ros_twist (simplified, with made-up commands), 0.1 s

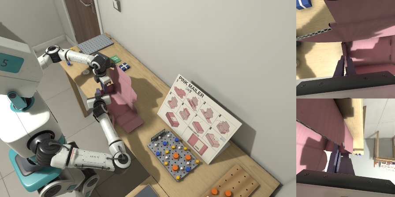R 449 77 82, 39 83 -39, -91 42 -2, 0. L 495 81 40, 0 3 -100, -2 -100 -3, 10. Base. Camera 123 -796 1125, 40 47 -79, 76 -65 0

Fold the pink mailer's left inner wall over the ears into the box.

right_twist: {linear: {x: 0.000, y: -0.004, z: 0.061}, angular: {x: 0.00, y: 0.00, z: 0.00}}
right_gripper: {position: 0.000}
left_twist: {linear: {x: 0.000, y: 0.000, z: 0.000}, angular: {x: 0.00, y: 0.00, z: 0.00}}
left_gripper: {position: 0.010}
cmd_vel: {linear: {x: 0.000, y: 0.000}, angular: {z: 0.00}}
